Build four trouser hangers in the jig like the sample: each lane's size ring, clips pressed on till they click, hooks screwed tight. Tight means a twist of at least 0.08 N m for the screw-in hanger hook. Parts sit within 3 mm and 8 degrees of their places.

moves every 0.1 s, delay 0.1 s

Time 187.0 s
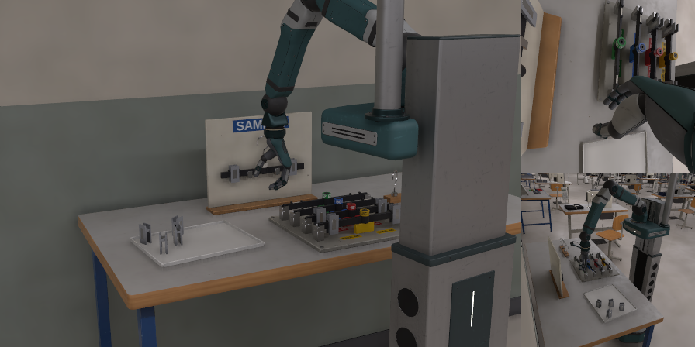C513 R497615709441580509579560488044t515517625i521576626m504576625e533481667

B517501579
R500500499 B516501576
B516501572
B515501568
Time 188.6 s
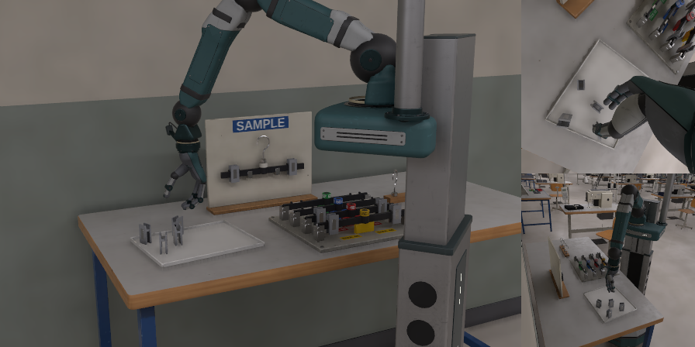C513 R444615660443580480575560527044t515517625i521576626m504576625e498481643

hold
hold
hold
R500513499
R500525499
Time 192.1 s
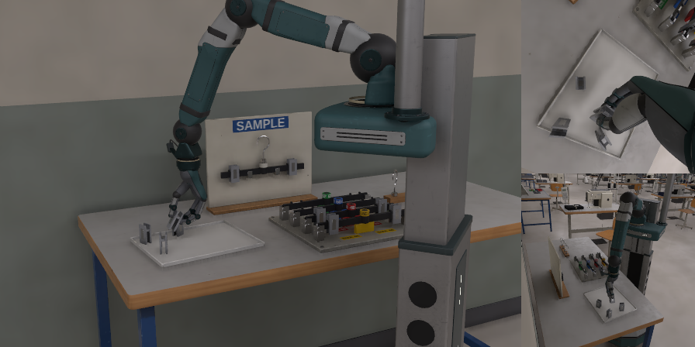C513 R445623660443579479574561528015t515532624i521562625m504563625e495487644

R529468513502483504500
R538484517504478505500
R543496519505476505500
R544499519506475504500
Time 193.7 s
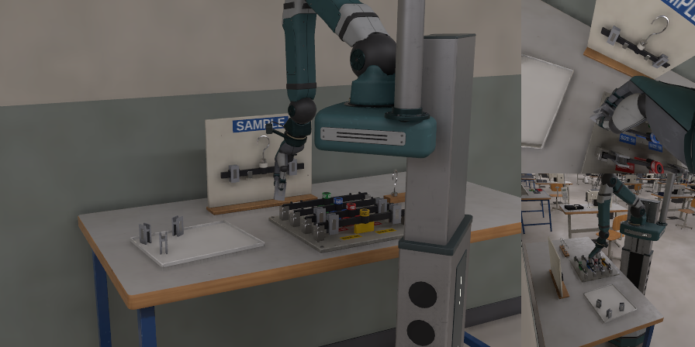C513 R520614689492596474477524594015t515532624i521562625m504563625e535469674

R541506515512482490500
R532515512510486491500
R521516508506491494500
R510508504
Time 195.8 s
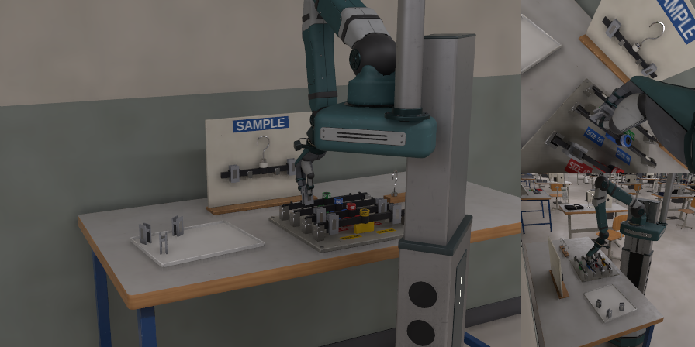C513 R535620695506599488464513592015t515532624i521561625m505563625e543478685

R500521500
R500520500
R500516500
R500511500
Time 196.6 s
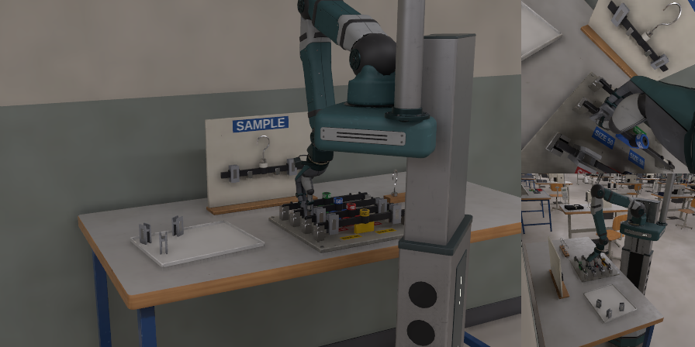C513 R535631695506599489463512592015t515532624i521561625m505563625e541489689

hold
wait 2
Rt501509498i500493498m500497499
R500500500t501500500i500499500m500499500
Rt500498500i500502500m500502500
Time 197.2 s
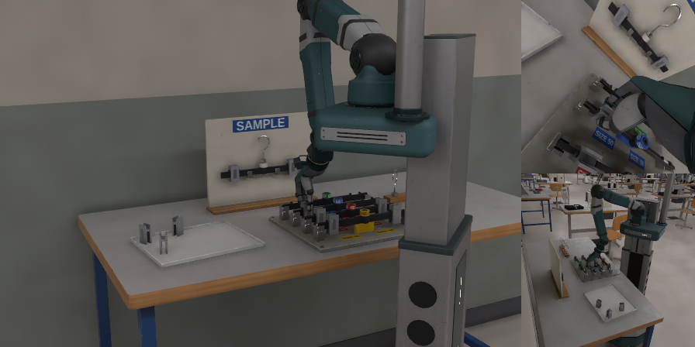C513 R535631695506599489464512592016t515531624i521562626m504563625e541489689

Rt500496500i500504500m500504500
Rt500490500i500512500m500511500
Rt500488500i500513500m500511500
hold
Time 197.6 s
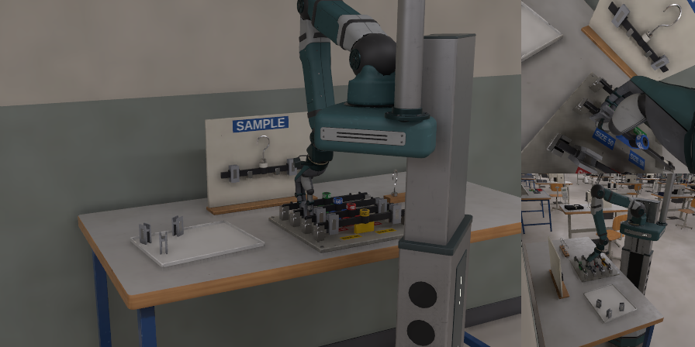C513 R535631695506599489464512592032t515524624i521570626m504571625e541489689

hold
Ri500501500
hold
R500494500
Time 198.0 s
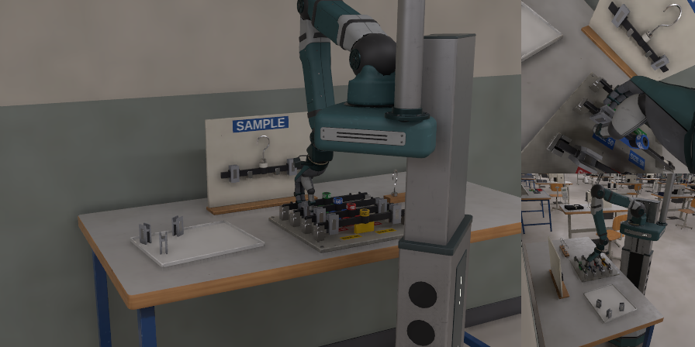C513 R535631695506599489464512592044t515517624i521577626m504576625e541489689

R500485500
R499480502501500501500
R498481507503501502500
R497487513506502503500
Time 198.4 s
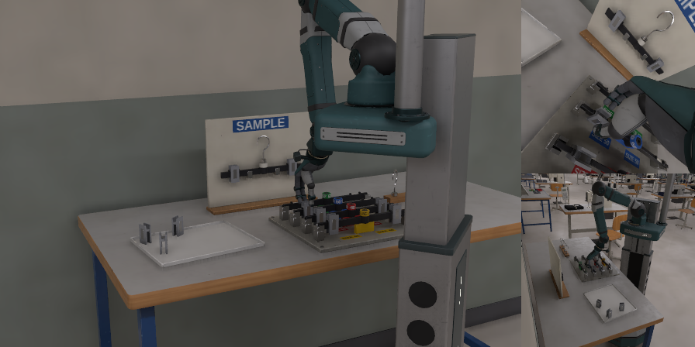C513 R534625695505599490464511593044t515517624i521577626m504576625e542481686

R497494517508502504500
R497501514507502503500
R498507507
R500510502
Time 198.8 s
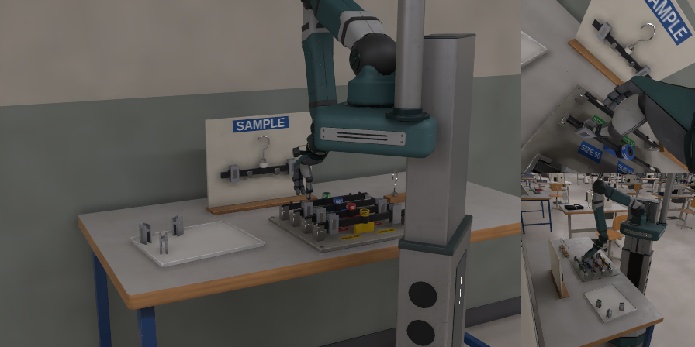C513 R533623702500600499466501594044t515517624i521577626m504576625e542484688

R500509500
R500508499
R500508500
R500510500t501500500
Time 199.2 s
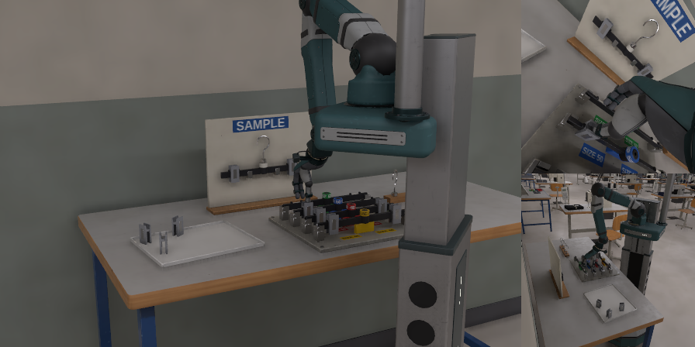C513 R533626702500600500466500594043t515518624i521577626m504576625e542487689

R500512500
R500511499t501499501
R500511499
hold
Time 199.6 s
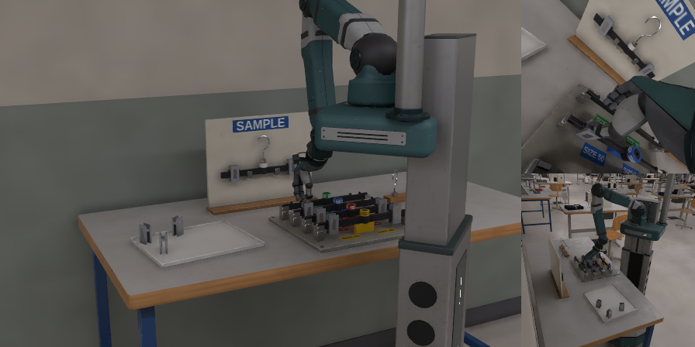C513 R533627702500600498466502594042t515519623i521577626m504576625e542487689

Rt501498502
Rt501497502
hold
hold
R499504499t502497501
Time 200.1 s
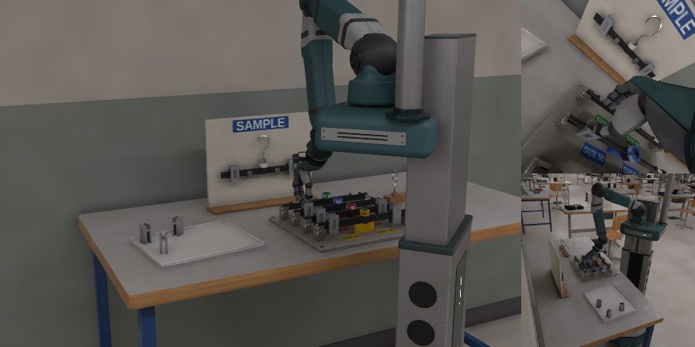C513 R533627702501600498466502594042t515519624i521577626m504576625e542487689

R499496499
R497486499502499501500t502495501
R491477497500497500500
R472483493496491498500t500499500
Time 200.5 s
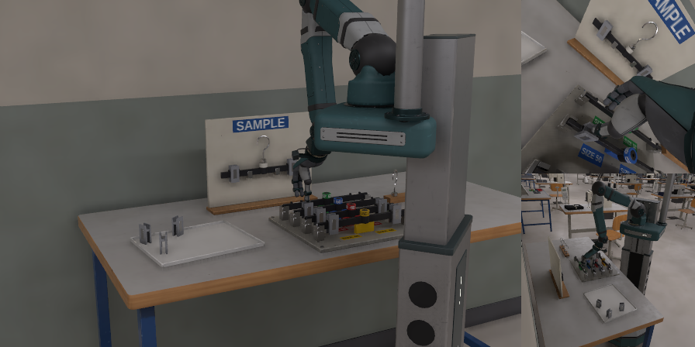C513 R531622702501600498464502593046t516515625i521577626m504576625e541481686

R454494490492486496500t499502499
R444500488490484495500
R442501487490485495500
R442501485491485494500
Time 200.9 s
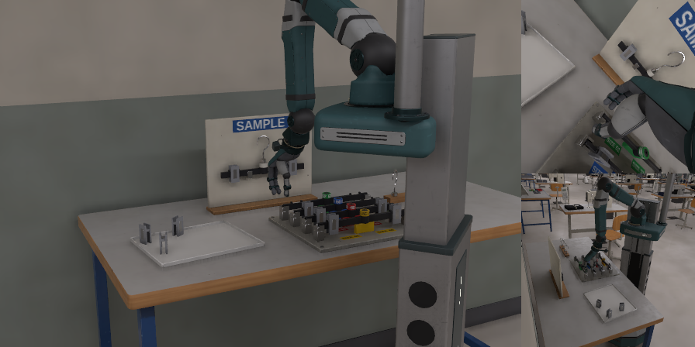C513 R510621697509599486446516582044t516517624i521577626m504576625e528476676

R442501485491485493500
R441502485492486493500
R441502485492488493500
R441502485492488492500
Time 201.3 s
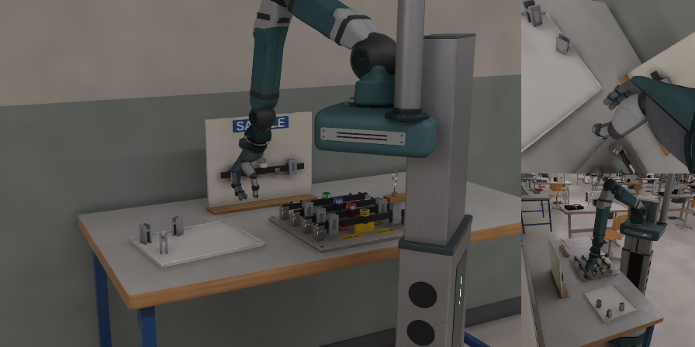C513 R486621691524594477433533566044t516517624i521577626m504576625e516478667

R441502485493489492500
R442502484493490492500
R443502485494490492500
R443502485494490491500
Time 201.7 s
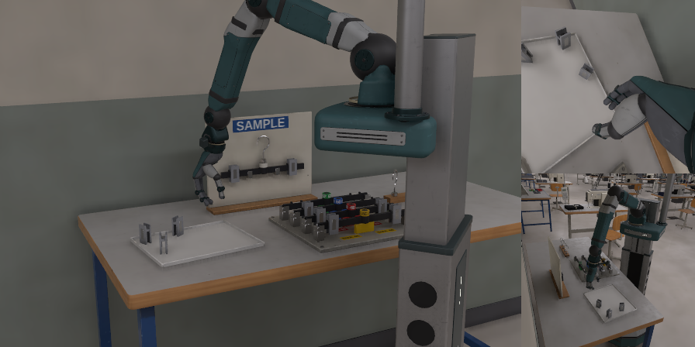C513 R462622685540588473428548550044t516517624i521577626m504576625e504488660

R445502486495491491500
R454502488496494493500
R466501491497496495500
R482500496
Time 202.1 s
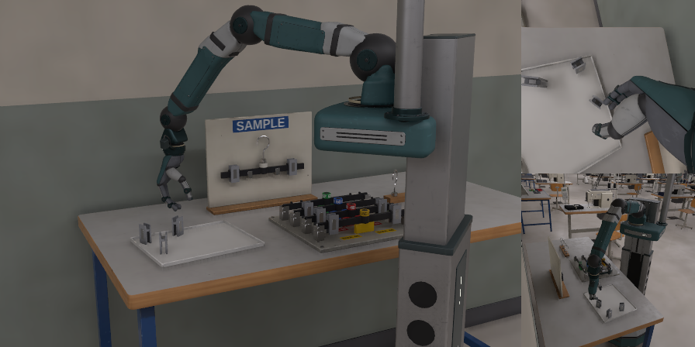C513 R442622680552580471430560539044t516517624i521577626m504576625e495504656

R494500499500499500500
hold
R501500500500500500500
hold
hold
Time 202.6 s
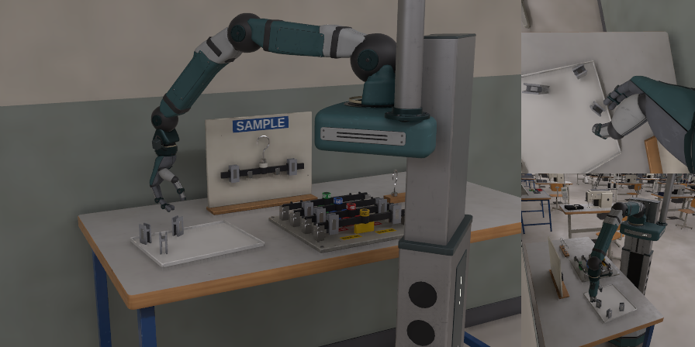C513 R441622680553580471430560538044t516517624i521577626m504576625e494506655

R501511499500499500500
R502522497
R501526497
R500524499
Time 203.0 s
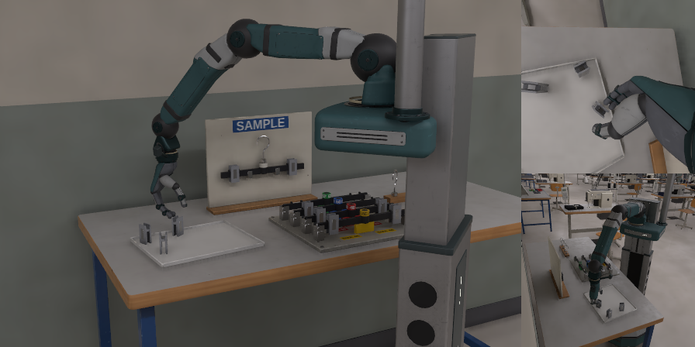C513 R441630679554580472430561537044t516517624i521577626m504576625e493511655

R500520500
R501515500
R500508500
hold
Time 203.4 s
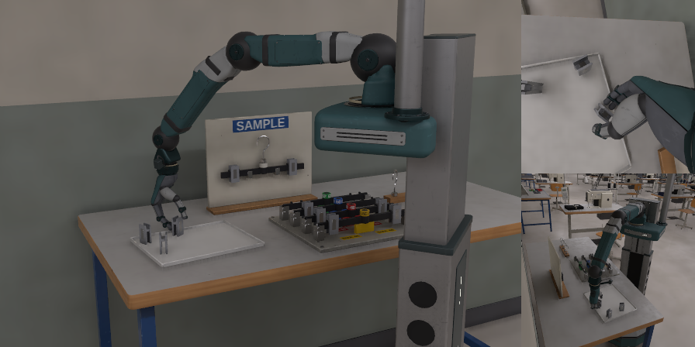C513 R441636679553580472430560537044t516517624i521577626m504576625e493517655

hold
hold
Rt500505500i500494500m500495500
hold
Ri500494500m500495500
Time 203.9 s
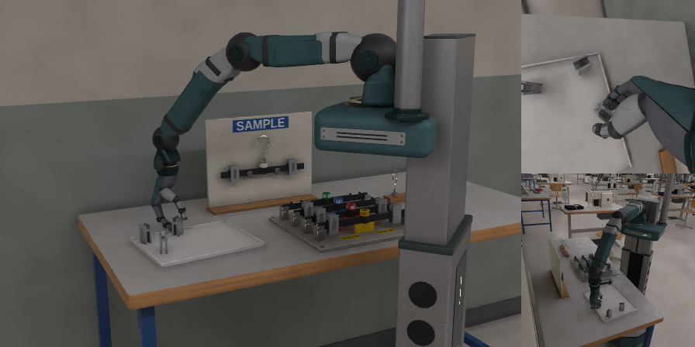C513 R441636679553580472429560537037t516520624i521572626m504572625e493517655

Rt499504500i500494500m500495500
Rt499504500i500494500m500496500
Rt500504500i500494500m500495500
Rt500504500i500493500m500495500
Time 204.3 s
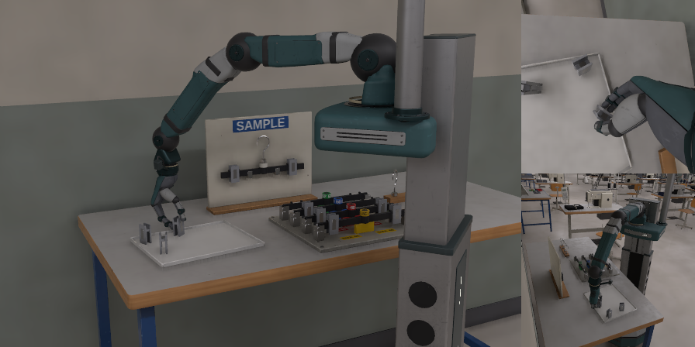C513 R441636679553580472429560537027t515524624i521565626m505567625e493517655

Rt500505500i500493499m500495500
Rt500505500i500493499m500495500
Rt500499500i500498500m500495500
Rt500499500m500498500
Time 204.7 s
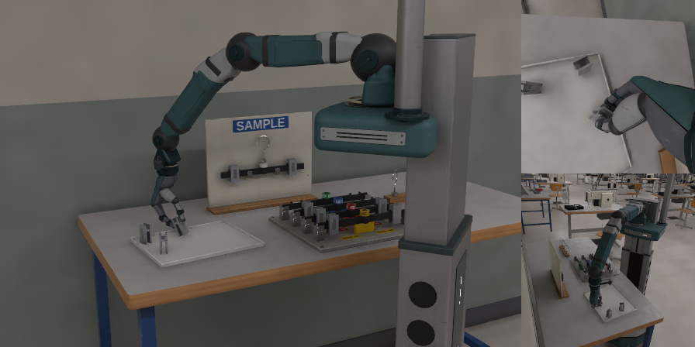C513 R441636679553580472429560537019t515527625i521560626m505561626e493517655

Rt501509498i500495498m500499499
Rt501518495i499490496m500498498
Rt502522493i499487495m500495497
R500495500t502520494
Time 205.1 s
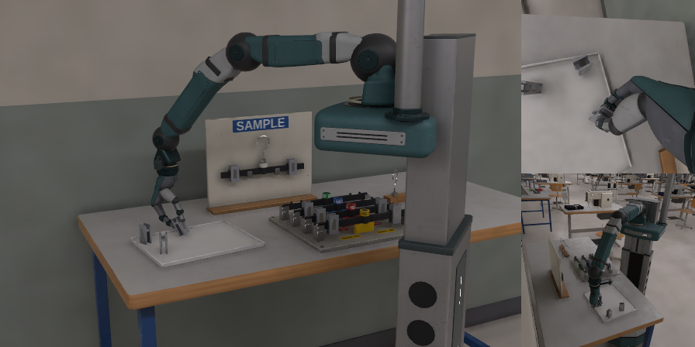C513 R441636679553580472429560537015t515530624i521559625m504561625e493517655

R500487500m500494497
R500477500m500494498
R500468500
R507465508501500502500
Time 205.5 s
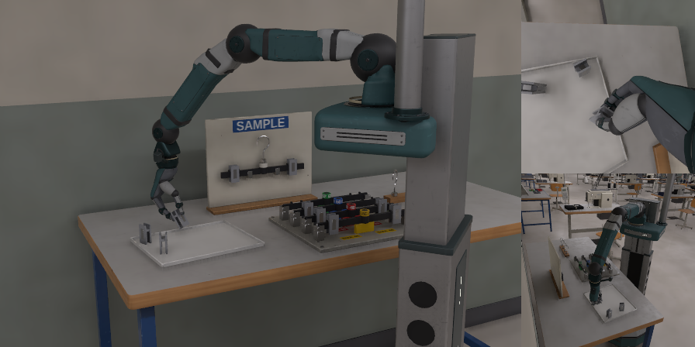C513 R441627679553580472429560537015t515530624i521559625m504561625e494509655

R519470521504502506500
R530477532506504510500
R536484538508505512500
R538489541509505512500
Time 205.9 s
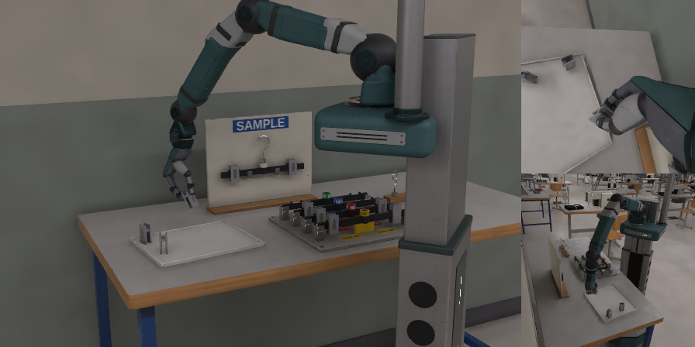C513 R452617691540589477424546546015t515530624i521559625m504561625e503490660

R538491541510505511500
R538491542511505510500
R539490542512505510500
R535491538511505508500
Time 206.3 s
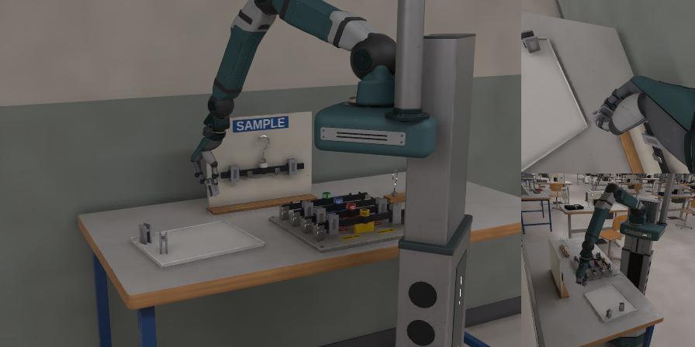C513 R468613709524597490422525558015t515530624i521559625m504561625e514480668

R529494530509504506500
R519497520507503504500
R509498510
hold
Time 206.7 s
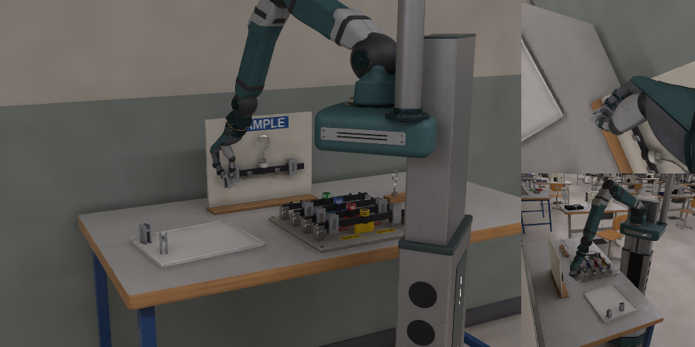C513 R476611718517599499424514563015t515530624i521559625m504561625e520478671

R501500501
hold
hold
B500500499
B493500492
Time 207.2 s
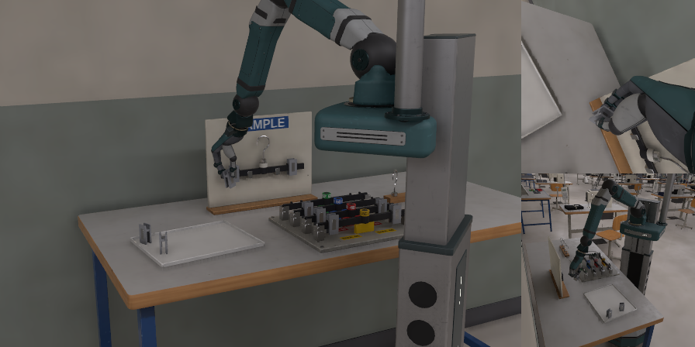C513 R477611718517599499424514563015t515530624i521559625m504561625e520478671

B482500480
B468501470
R503498499 B457501463
R502498499 B448501453
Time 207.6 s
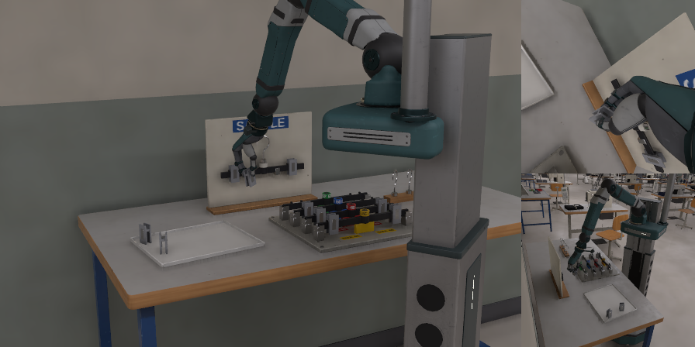C513 R501611724517598497432514572015t515530624i521559625m504561625e539478672

B442502444
B439502438
R501500500t501518495i500486495m500493497 B438502437
B441501439
